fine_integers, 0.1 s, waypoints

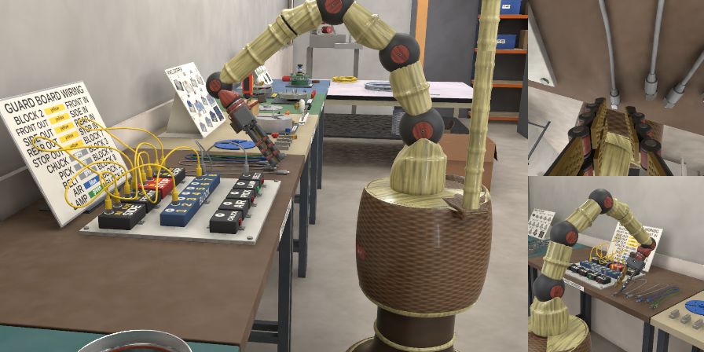R 435 -150 911, -55 35 -76, -22 -94 -28, 24. Base. Camera 851 1497 1322, -22 -94 -27, -97 23 1
43535,-14970,91087,-26630,1794,8607,2352,0,0,0

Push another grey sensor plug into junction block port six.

42972,-14252,89517,-26648,1662,8622,2353,-16,-30,-1
